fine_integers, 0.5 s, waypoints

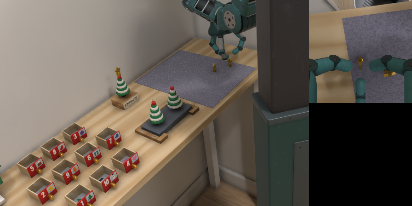R 422 42 889, -16 -11 -98, -7 99 -10, 32, tips 0 -24 136, 21 12 136, -21 12 137. Base. Camera -827 353 1592, 83 -1 -55, -13 -98 -17
42221,4154,88869,980,-29712,1521,3208,0,-2423,13615,2109,1217,13621,-2116,1222,13676,0,0,0

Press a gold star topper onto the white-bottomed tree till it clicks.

42208,4198,87387,1391,-29718,1567,3179,0,-2416,13615,2102,1252,13614,-2134,1213,13669,13,-2,1
